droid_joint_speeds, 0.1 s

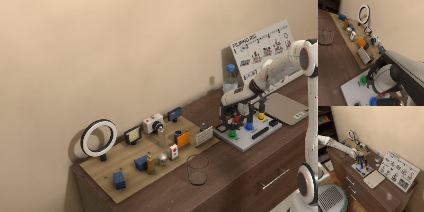R joints 34 15 115 38 52 -114, 557 -172 871, 1 0 -100, 86 51 1, 8, tips 17 46 177, 24 87 178, 10 63 100, -14 58 89, -31 57 80. Torso joints 442. Base. Camera -320 829 1862, 67 -49 -55, -62 -78 -7

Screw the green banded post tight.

[0.00, 0.00, 0.00, 0.00, 0.00, 0.00, 1.00, -0.025, -0.096, 0.023, -0.023, 0.086, 0.021, 0.000, 0.000, 0.000, 0.000, 0.000, 0.000, 0.000, 0.000, 0.000, 0.000, 0.000, 0.000, 0.00]
